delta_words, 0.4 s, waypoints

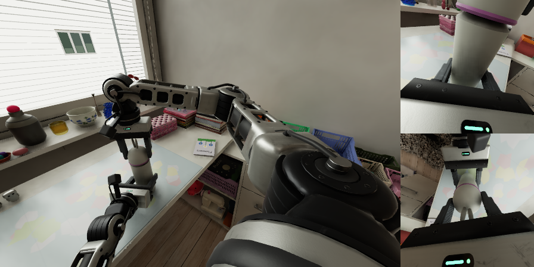R -200 302 378, 0 100 0, -100 0 -10, 61. L -199 415 389, 9 21 97, 100 0 -9, 60. Camera 477, 0 51 86, 100 0 0

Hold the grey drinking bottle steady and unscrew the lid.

R down 2 near 1 ccw 47 close 10 L right 0 tipaway 0 close 10
